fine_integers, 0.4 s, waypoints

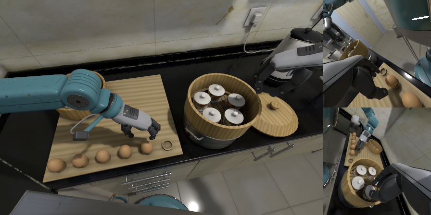R 438 -243 249, 1 0 -100, 36 93 0, 18, tips 15 30 124, 21 64 125, 4 63 125. L 334 94 110, 0 0 -100, -11 99 0, 49, tips 15 -15 125, 21 -79 126, 4 -79 126. Base. Head 6 54. Camera 148 8 533, 58 6 -81, 11 -99 0
43769,-24307,24948,5823,30815,35,1807,1523,3041,12407,2133,6362,12523,415,6335,12530,33393,9398,11017,-1653,31362,-20,4887,1481,-1478,12459,2135,-7875,12587,386,-7855,12551,0,0,0,1115,9484

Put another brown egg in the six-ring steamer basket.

43766,-24307,24944,5823,30816,43,1785,1579,3053,12435,2132,6369,12521,432,6273,12517,32198,7969,8522,-15,31393,24,4932,1486,-1446,12461,2132,-7897,12588,389,-7867,12550,-1,3,3,1115,9484
